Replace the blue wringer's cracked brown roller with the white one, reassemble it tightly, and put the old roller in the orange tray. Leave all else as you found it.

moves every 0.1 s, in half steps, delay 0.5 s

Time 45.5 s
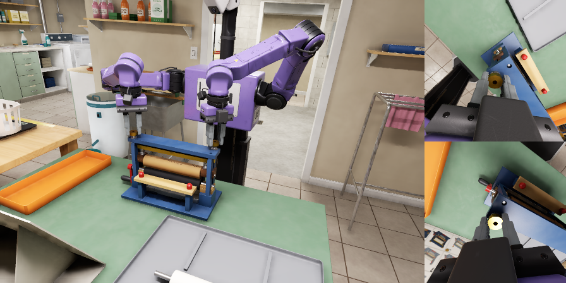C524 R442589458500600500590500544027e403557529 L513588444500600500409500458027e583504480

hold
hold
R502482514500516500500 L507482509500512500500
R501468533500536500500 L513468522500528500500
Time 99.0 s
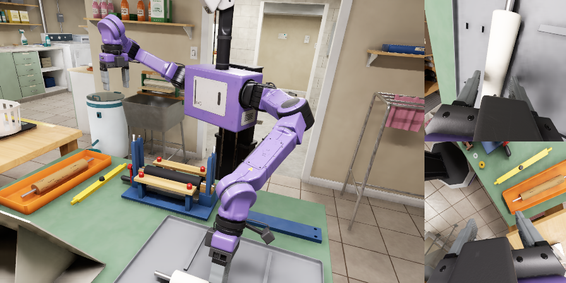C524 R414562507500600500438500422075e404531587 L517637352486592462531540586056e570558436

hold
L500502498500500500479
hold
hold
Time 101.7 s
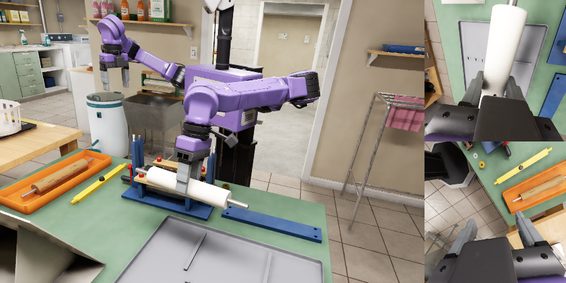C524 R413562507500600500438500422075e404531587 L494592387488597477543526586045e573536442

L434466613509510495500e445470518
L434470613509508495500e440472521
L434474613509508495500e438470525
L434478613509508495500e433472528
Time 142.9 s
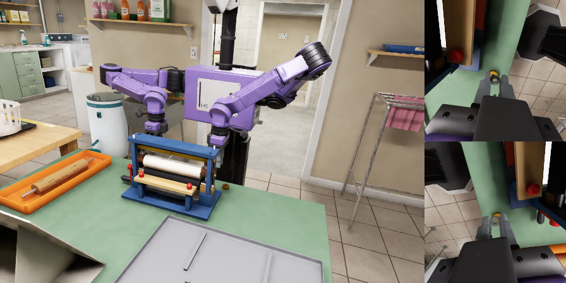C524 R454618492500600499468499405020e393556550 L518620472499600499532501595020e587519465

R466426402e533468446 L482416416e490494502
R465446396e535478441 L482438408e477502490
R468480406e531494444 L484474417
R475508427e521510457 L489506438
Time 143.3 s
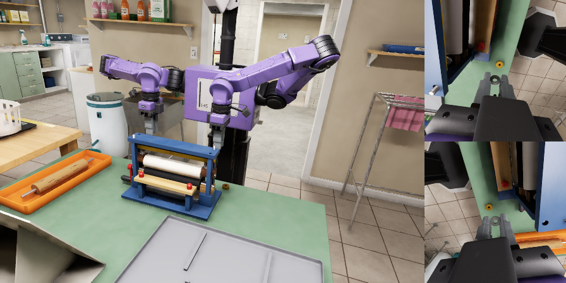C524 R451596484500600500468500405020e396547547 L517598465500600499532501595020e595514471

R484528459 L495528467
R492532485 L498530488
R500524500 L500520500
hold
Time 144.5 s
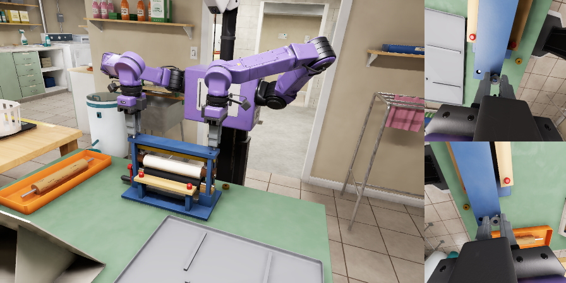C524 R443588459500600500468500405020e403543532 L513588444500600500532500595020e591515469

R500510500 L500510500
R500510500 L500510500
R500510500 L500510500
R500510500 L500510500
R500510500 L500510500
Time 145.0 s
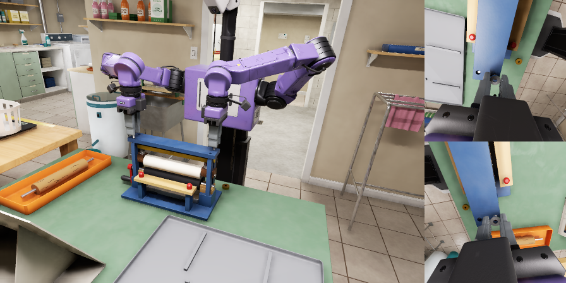C524 R442588458500600500468500405020e404543532 L513589444500600500532500595020e591516469

R500508500 L500510500
R500506500
hold
hold
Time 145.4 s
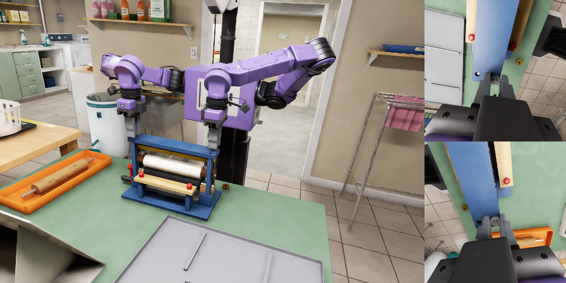C524 R442590458500600500468500405020e403544532 L512590444500600500532500595020e591516469

hold
R500500500502500500514 L500500500500500500514
hold
hold
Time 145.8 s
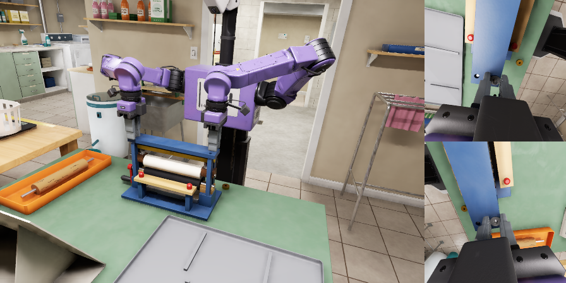C524 R442592458500600500468500405020e403544532 L512592444500600500532500595020e590517468

hold
hold
hold
R501474504 L502476502
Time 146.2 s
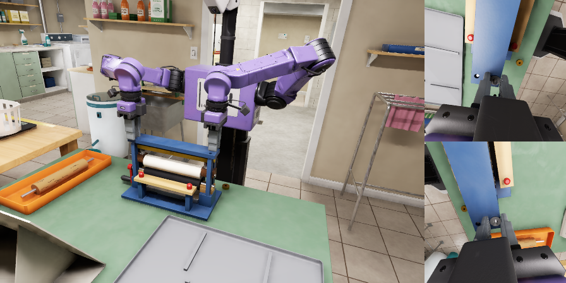C524 R442592458500600500468500405034e403544532 L512592444500600500532500595020e590517468

R502450512 L503452507
R502440541e489476531 L514442526
R503454575500500500509e475484555 L529454549500500500509
R502486604e462500577 L542490569
R503520614e458514587 L547528578
R504556608e461534581 L545566574e546516505
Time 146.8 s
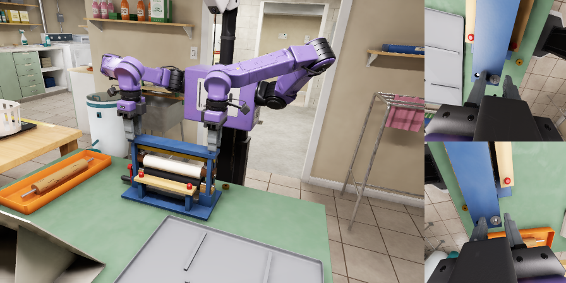C524 R442590458500600501468501405034e403544532 L512590444500600500532500595034e590516469

R504580596 L539588563e531524493
R504600580 L529604547e515528482
R502610565 L523610536e498528475
R502616551 L516614529e485530467
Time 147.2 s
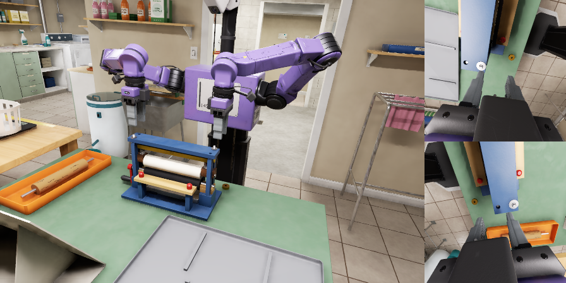C524 R443583472500600500468500405043e400540541 L518584453500600499532501595043e597512474

R502620539 L513616522e475532464
R502622527 L510616516e466534460
R502618516 L507610509e464538460
R500598510 L503592505
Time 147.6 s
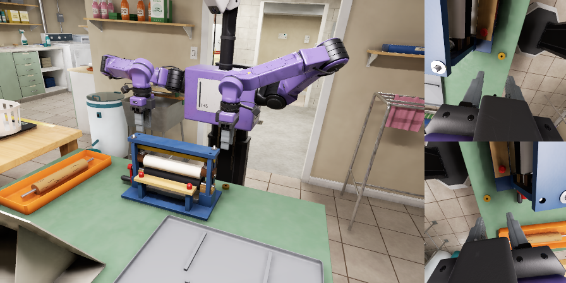C524 R444598489500600500468500405043e394548555 L525600464500600500532500595043e603516473

R501576506498498500500 L502568502
R500542502 L500538500
hold
hold
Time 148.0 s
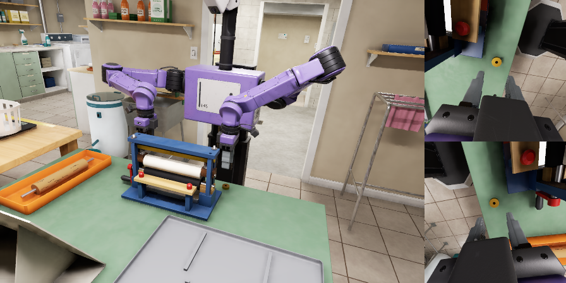C524 R444621496500600501468501405043e391557560 L527622468500600500532500595043e599522467

hold
hold
L500500500
R500510500 L500510500
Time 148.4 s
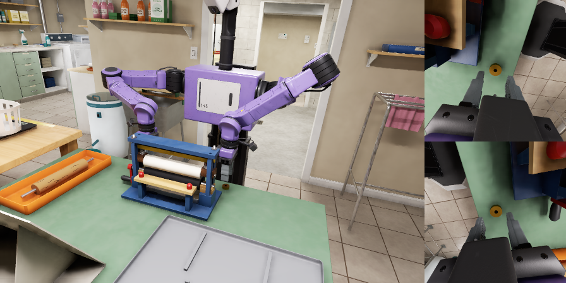C524 R444633497500600501469500405043e391562560 L527633469500600500532500595043e593527462

R498526498 L502528502
R498542498 L502544502
R498550498 L502550500
R500546500 L500544500
R500536500 L500536500e488524486
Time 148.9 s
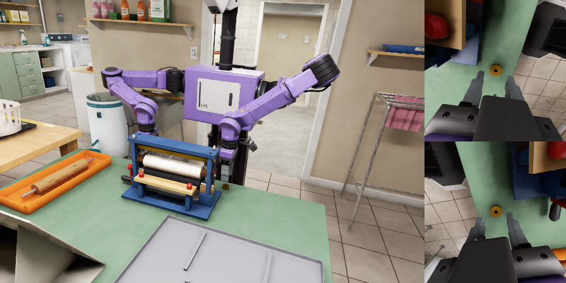C524 R444633497500600500469500405043e391562560 L527634469500600500532500595043e593527462

R500524500 L500524500
R500516500 L500514500500500500500
L500508500
hold
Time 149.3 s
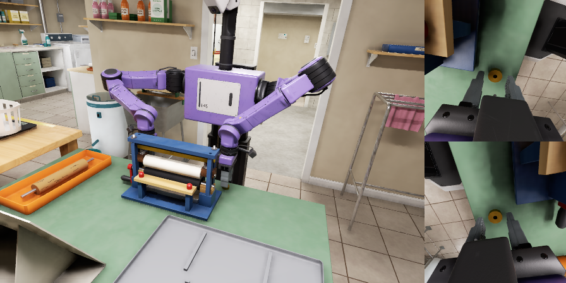C524 R444641496500600500469500405043e391564559 L528641469500600500532500595043e590530459

R500500500
hold
R500500500500500500475 L500500500500500500475
hold
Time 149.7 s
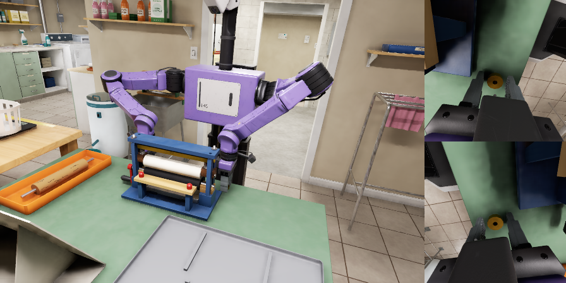C524 R444646497500600500469500405043e392566557 L528646469500600500532500595043e588533457

hold
hold
hold
hold
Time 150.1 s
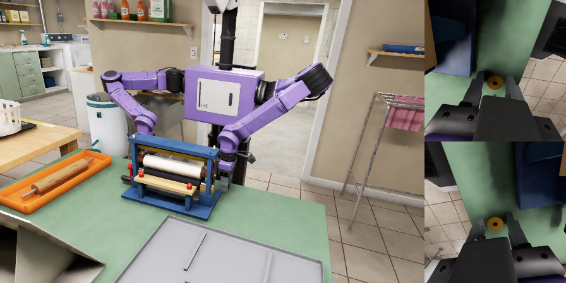C524 R444646497500600500469500405043e392566557 L527646469500600500532500595042e587533457

R500474500500490500500 L500474500500488500500
R500446500500476500500e498490512 L500446500500474500500
R500414498500454500500 L500414500500448500500
R501396496500432500500 L500396498500424500500e533432548
R499384492502412500500 L497386495500400500500e530424557
R500380486502398500500 L495386491502388500500e523422564
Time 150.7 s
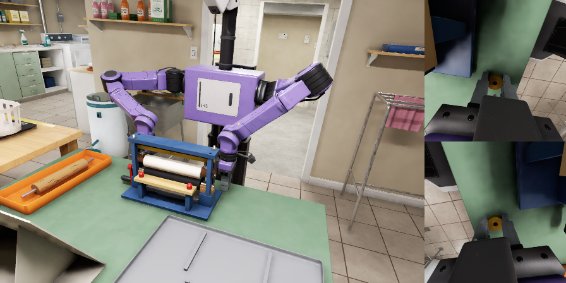C524 R444646497500600500469500405027e392566557 L527646469500600500531500595027e587533457

R499382480502388500500 L494390489502382500500e511424571
R500384476500380500500 L492394487502380500500e505428574
R499390469500378500500 L490398484500378498500e497434574
R500392462500376500500 L487402480500378500500e487440575
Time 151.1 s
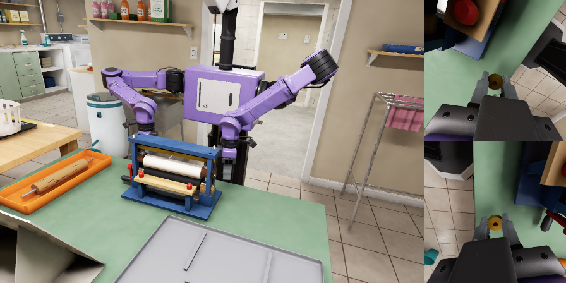C524 R444630496500600500501500400027e391563560 L527630468500600500495500600027e592524463

R499396451500378502500 L484404473500378500500e481448570
R499402441500380500500 L481404467502378500500e491470545
R499412427500382500500 L474406456502380500500e498494510
R499424411500386500500 L468412445502382500500e489502492
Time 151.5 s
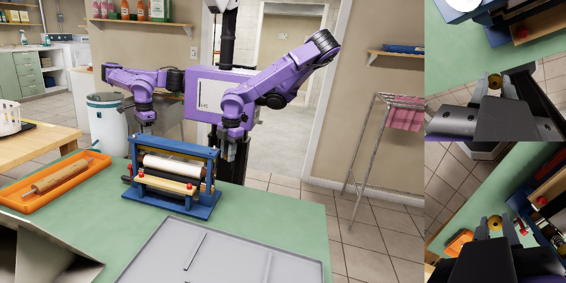C524 R444608492500600500567500426027e392556559 L526610466499600500428500570027e596510476

R500448397500396500500 L460434429500390500500e457496491
R498474392500408500500 L453460422500402500500e430490495
R496508410498430500500 L458498431498424500500e429494491
R496530435498452500500 L469524451498448500500
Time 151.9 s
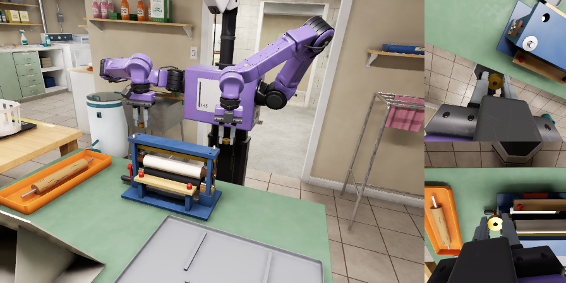C524 R443589483500600500600500494027e394551551 L523592462500600500400500498027e594500488

R497538465498474502500 L486538474498472500500
R502534486498490502500 L495534491
L500520498
L502508502
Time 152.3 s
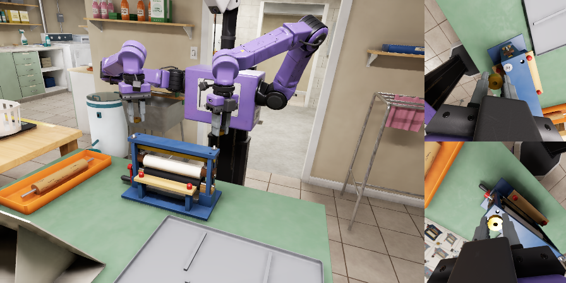C524 R443580465500600501583499556027e400550535 L515581449500600501423500436027e587500487

R498502502
hold
hold
hold
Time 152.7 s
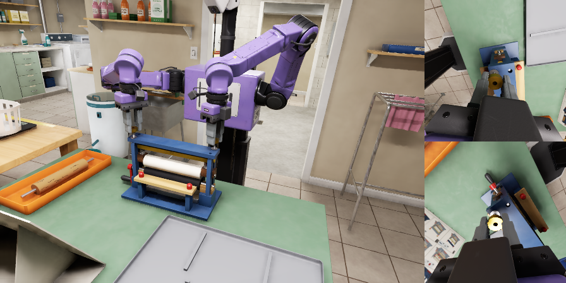C524 R443586458500600500572500569027e403556528 L512587444500600500436500423027e579500485

R500500500 L500502502
R500504498 L499504504
R500506498 L499508504
R500510500 L500508502
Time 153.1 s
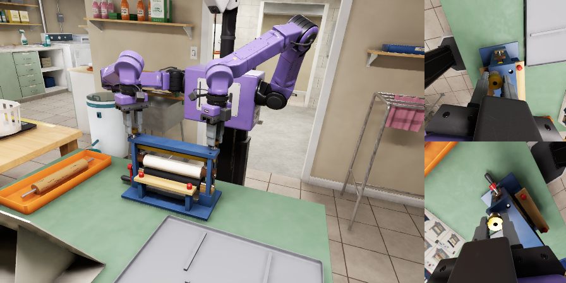C524 R442587458500600500573500569027e403556528 L512587444500600500436500423027e579500485

R500510500 L500510500
R500510500 L500508500
R500508500 L500508500
L500508500502500500500
R500498498 L500500500
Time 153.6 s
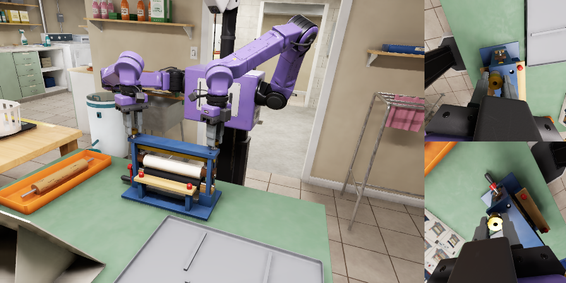C524 R442588458500600500573500569027e403557528 L512588444500600500436500423027e578500485

hold
hold
hold
hold
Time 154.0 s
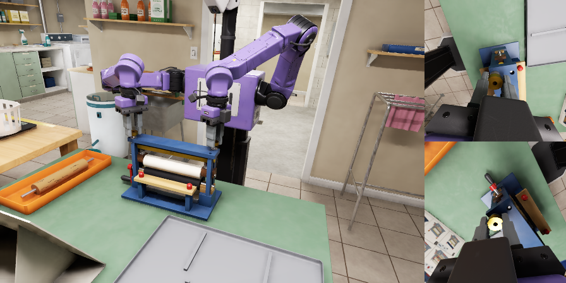C524 R442589458500600500573500569027e403558528 L512588444500600499436500423027e578500485

hold
L502494500
L502490500
hold
L500496498
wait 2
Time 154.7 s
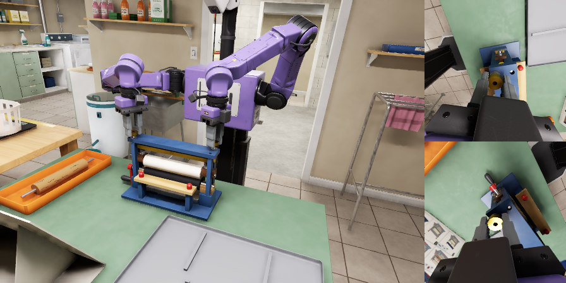C524 R442589458500600500573500569027e403558528 L512588445500600500436500423027e578501485

hold
hold
L500502500
L500504500
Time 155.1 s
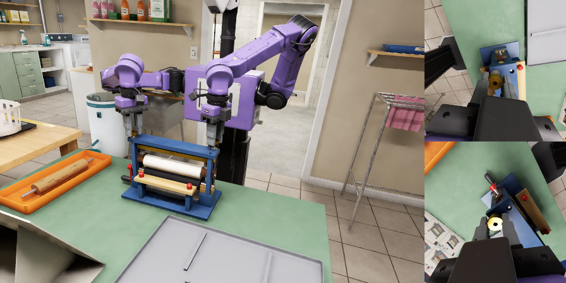C524 R442589458500600500573500569027e403558528 L513587444500600500436500423027e579500485

L500508500
L502508500
L502510500
L500510500
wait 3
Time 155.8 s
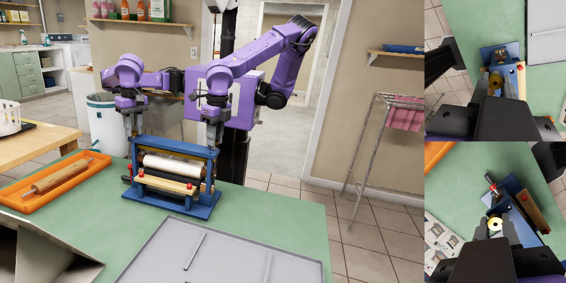C524 R442589458500600500573500569027e403558528 L512588444500600500436500423027e578500485

R500498498500544500500 L498500502500544502500
R502500498500590500500 L498500502500588502500e534526463
R502500498500620500500 L498500502500618500500
R500500498500626500500e498464510 L498500502502622500500e542542450
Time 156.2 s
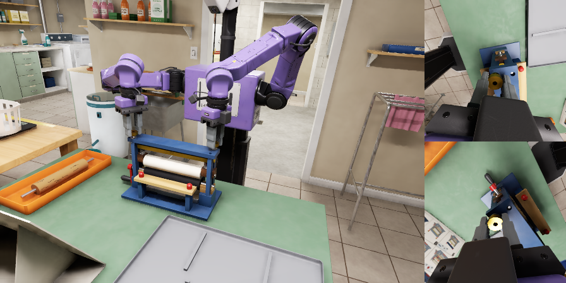C524 R442589458500600500573500569027e403558528 L513589444500600500436500423027e578501484

R500500498500626500500 L498500502502622500500
R500500498498628500500e503466507 L498500502502624500500
R500500498498628500500 L500500502502624500500
R500500500500628500500e505466509 L500500502502624500500e528550460
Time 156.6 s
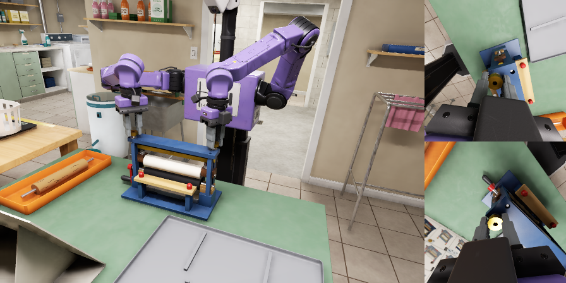C524 R442589458500600500587500549027e403555529 L513590444500600500419500441027e580502482

R500500500500626500500 L500500502502624500500
R500500500500626500500 L500500502502624500500
R500500500498626500500e507464507 L500500502502624498500e515548468
R500500500500626500500 L500500502500624498500
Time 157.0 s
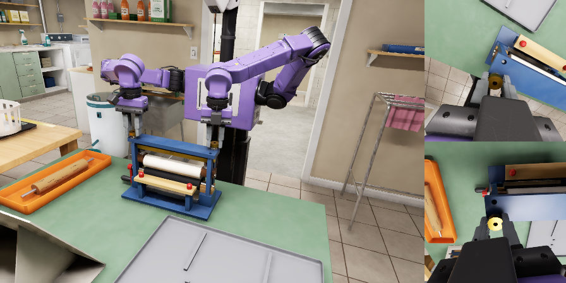C524 R442589458500600500598500482027e403548531 L513590444500600500400500505027e587510474

R500500500500626500500e509468505 L500500500500624500500
R500500500500626500500 L500500500500624500500
R500500500500626502500 L500500500500622500500e508546477
R500500500500624502500 L500500500500622500500
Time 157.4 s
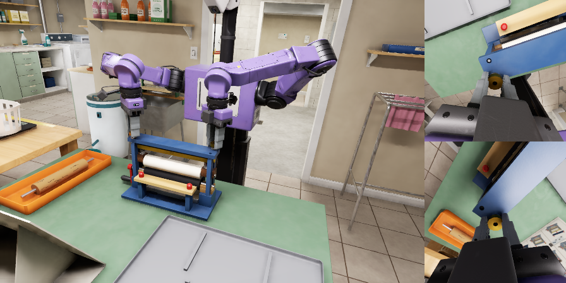C524 R442589458500600500554500416027e404541532 L513590444500600500433500574027e592518467

R500500500500624502500e517464507 L500500500500622500500
R500500500500624500500 L500500500500622500500
R500500500500626500500e519464505 L500500500500622500500e503544482
R500500502500626502500 L500500500500622500500
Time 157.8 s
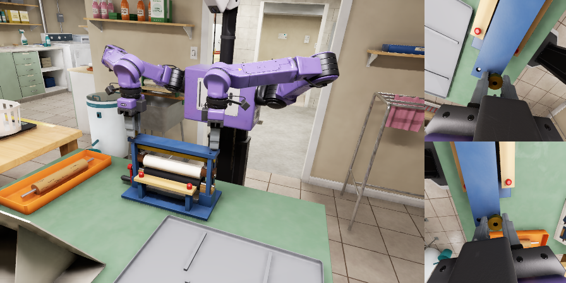C524 R442589458500600500466500406027e406535534 L513590444500600500516500599027e594526462

R500500502500626502500e525460506 L500500500500622500500
R500500502500624500500 L500502500500622500500e498544486
R500500502500624500500 L500502500500622500500
R500502502500626500500 L500502500500622500500
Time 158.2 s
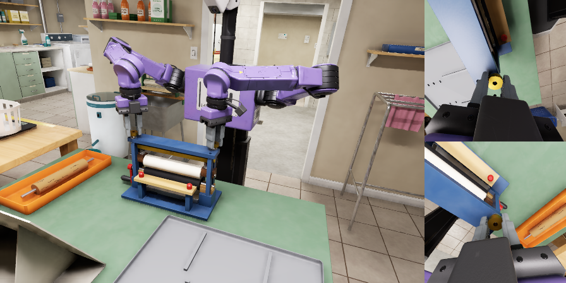C524 R442589458500600500409500459027e409528535 L513590444500600500581500558027e595534459

R500502502500626500500e542458502 L498502500500622500500e494542489
R500502500500618500500 L498502500500616500500
R500500500500580500500 L498502500500580500500
R500500500500538500500
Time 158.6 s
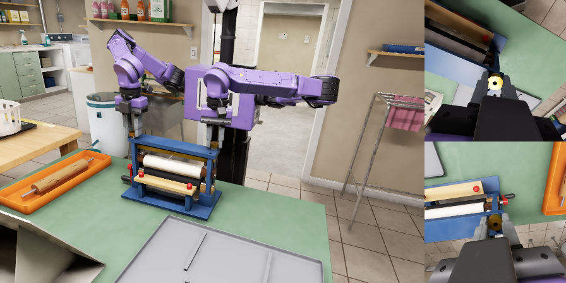C524 R442589458500600500407500537027e413520536 L513590444500600500599500484027e596542456

hold
hold
hold
L500500500500500500500
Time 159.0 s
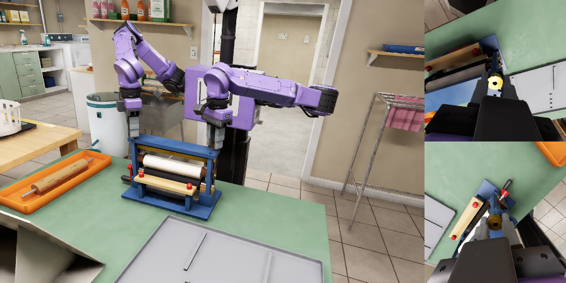C524 R442589458500600500462501592027e421512537 L513590444500600500559500419027e595549454

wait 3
R500502500500456500512 L498500500500454500512
R500502500502410500500e468528497 L498502500500408500500
R500502502500380500500 L498500500500378500500e503462509
R498500502500376500500 L500500500500374500500
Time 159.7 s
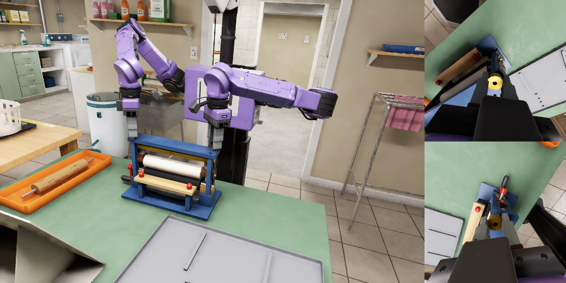C524 R442589458500600500478501597027e423510537 L513590444500600500544500410027e595551454

R500500500500376500500e462544496 L500500502500376500500
R500498500500374500500 L502500500500376500500
R502500500500374500500 L502500500500376500500e498458514
R500500500500374500500 L500498500500374500500
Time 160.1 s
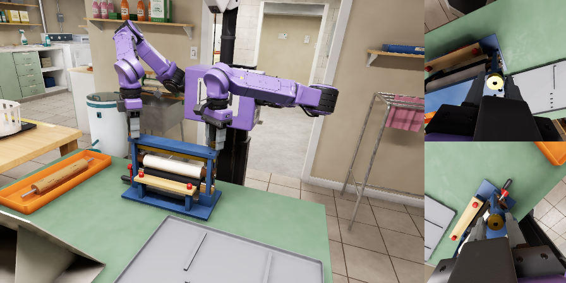C524 R443590458500600500446500584039e421513536 L513590444500600500573500431039e595548454

R500500500500374500500e475542492 L498498502500374500500e496462514
R500500500500376500500 L500498500500374500500
R500500500500376500500e479542493 L500500500500374500500
R500500500500376500500 L500500500500374500500
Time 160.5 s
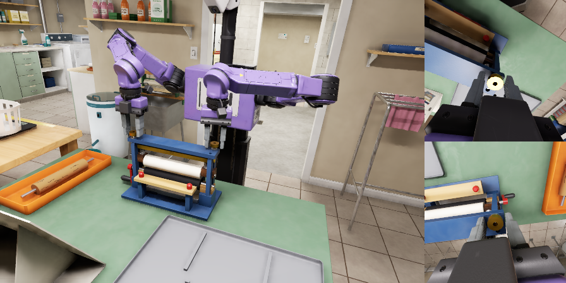C524 R442589458500600500402500519039e413521536 L513590444500600500600500505039e596540456

R500500500500374500500e483542491 L500500500500376500500e491460521
R500500500500374500500 L500498500500376500500
R500500500500374500500 L500498500502376500500e488460523
R500500500500376500500 L500498500500374500500
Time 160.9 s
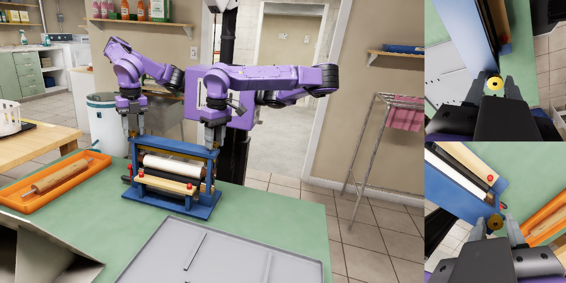C524 R442589458500600500418500442039e409528535 L513590444500600500565500576039e595533459

R500500500500376500500e489540492 L502500500500374500500e486458526
R500500500500374500500 L502500500500374500500
R500500500498374500500 L500500500500376500500e481458531
R502500500498374500500 L500498500500376500500
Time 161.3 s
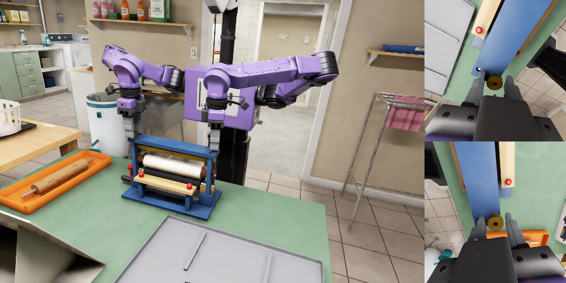C524 R442589458500600500486500401039e405535534 L512590444500600500491500600039e594525463

R502502500500376500500e495540491 L500498500500376500500e474458538
R500500500500376502500 L500498502500374500500
R500500500500374500500 L500500500500374500500e467460542
R500500500500374500500 L500500500500374500500
